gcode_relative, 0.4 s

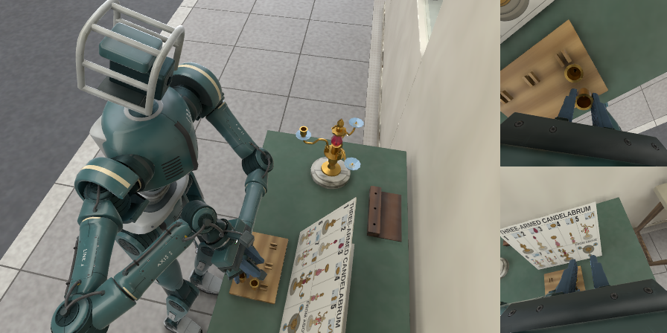R 441 -219 373, 59 9 -80, 14 -99 -2, 25. L 348 -121 51, -1 -1 -100, -58 -82 1, 27. Base. Camera 615 -630 1254, -27 60 -76, 92 39 -2

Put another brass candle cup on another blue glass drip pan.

T2 G91 G1 X25.8 Y50.7 Z47.0 A0.0 B-0.2 C19.0 S18.4
